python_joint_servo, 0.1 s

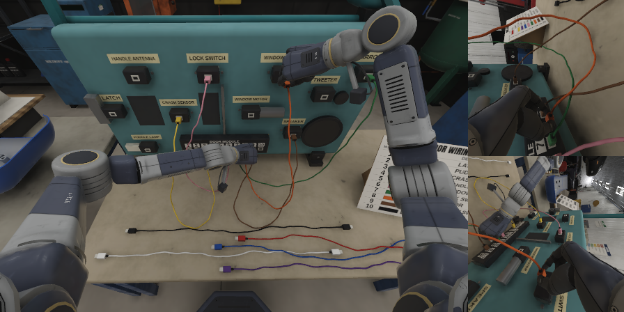R joints 32 77 -37 79 76 -84 -75, 624 -152 449, 70 2 -72, -4 100 -1, 4, tips 17 33 124, 16 60 125, 6 45 62, -10 43 56, -22 42 51. L joints 18 72 -105 71 44 -18 -21, 623 -47 132, 71 1 -71, -1 100 0, 5, tips 16 -32 124, 16 -59 125, 7 -45 63, -10 -43 56, -22 -42 51. Torso joints 591. Base. Head 0 48. Camera 113 -1 710, 67 0 -75, 0 -100 0
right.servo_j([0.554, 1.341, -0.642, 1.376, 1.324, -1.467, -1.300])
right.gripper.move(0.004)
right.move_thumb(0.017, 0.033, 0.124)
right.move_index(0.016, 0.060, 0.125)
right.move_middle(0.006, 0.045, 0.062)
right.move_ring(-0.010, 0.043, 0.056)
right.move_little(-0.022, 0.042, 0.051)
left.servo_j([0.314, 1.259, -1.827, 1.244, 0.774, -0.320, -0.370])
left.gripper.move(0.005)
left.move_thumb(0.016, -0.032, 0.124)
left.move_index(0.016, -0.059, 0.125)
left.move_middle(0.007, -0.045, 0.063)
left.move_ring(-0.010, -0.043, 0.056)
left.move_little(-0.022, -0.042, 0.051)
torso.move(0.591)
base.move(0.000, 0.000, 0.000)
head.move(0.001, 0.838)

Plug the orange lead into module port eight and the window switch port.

right.servo_j([0.535, 1.368, -0.641, 1.313, 1.337, -1.478, -1.341])
right.gripper.move(0.000)
right.move_thumb(0.018, 0.050, 0.118)
right.move_index(0.019, 0.042, 0.119)
right.move_little(-0.021, 0.041, 0.052)
left.servo_j([0.286, 1.289, -1.855, 1.200, 0.837, -0.291, -0.391])
left.gripper.move(0.000)
left.move_thumb(0.018, -0.049, 0.118)
left.move_index(0.019, -0.042, 0.120)
left.move_middle(0.006, -0.045, 0.063)
left.move_ring(-0.011, -0.042, 0.056)
head.move(0.004, 0.837)
